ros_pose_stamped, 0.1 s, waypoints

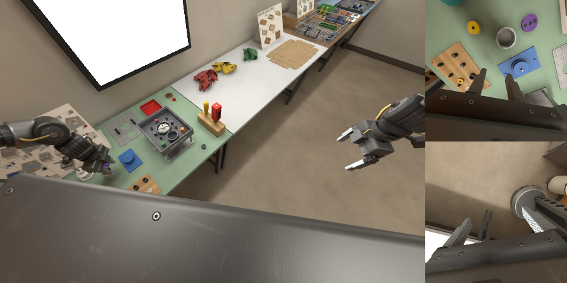R 419 -440 1128, 0 0 -100, -100 6 0, 110. L 290 528 951, 0 0 -100, 98 19 0, 42. Base. Camera 117 10 1593, 51 7 -86, 15 -99 0
right_pose: {position: {x: 0.4193, y: -0.4398, z: 1.1277}, orientation: {x: 0.684, y: -0.729, z: -0.001, w: 0.002}}
right_gripper: {position: 0.1100}
left_pose: {position: {x: 0.2902, y: 0.5282, z: 0.9507}, orientation: {x: 0.636, y: 0.772, z: 0.000, w: 0.001}}
left_gripper: {position: 0.0423}
base: {forward: 0.0000, left: 0.0000, turn_left: 0.000}

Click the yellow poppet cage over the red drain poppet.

right_pose: {position: {x: 0.4194, y: -0.4401, z: 1.1280}, orientation: {x: 0.687, y: -0.726, z: -0.001, w: 0.001}}
left_pose: {position: {x: 0.2190, y: 0.5736, z: 0.9086}, orientation: {x: 0.506, y: 0.863, z: -0.001, w: 0.000}}
base: {forward: 0.0000, left: 0.0001, turn_left: -0.001}
